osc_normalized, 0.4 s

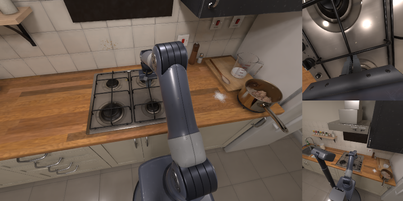R 633 51 39, -2 -1 -100, 1 100 -1, 6. Base. Head -10 52. Camera 16 141 675, 61 -11 -79, -17 -99 0

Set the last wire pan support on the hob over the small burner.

[-0.001, 0.004, -0.011, 0.000, 0.000, 0.000, 0.45, 0.000, 0.000, 0.000, 0.000, 0.000]
